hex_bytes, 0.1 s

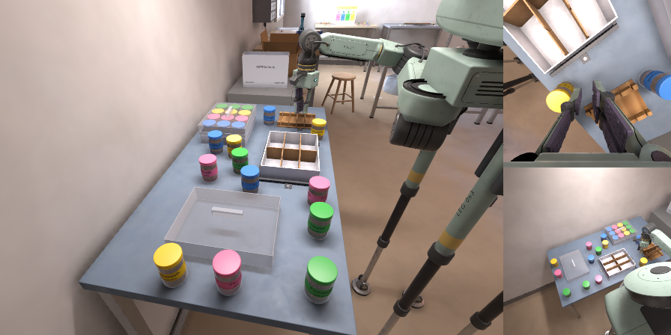R 198 380 938, 0 100 -1, -70 0 72, 18. Base. Camera 506, -1 58 82, 100 1 0

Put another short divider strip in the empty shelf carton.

72C8518067FF7FE709D99800800800
